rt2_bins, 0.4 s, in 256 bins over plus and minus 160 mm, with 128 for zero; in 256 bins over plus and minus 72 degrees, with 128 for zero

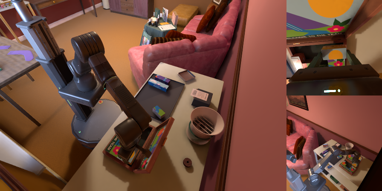R 594 -384 95, 0 0 -100, -17 -99 0, 78. Base. Camera 722 -572 768, -22 62 -76, 94 33 0

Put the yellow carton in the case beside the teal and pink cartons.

0 127 127 122 128 128 128 78 128 128 128
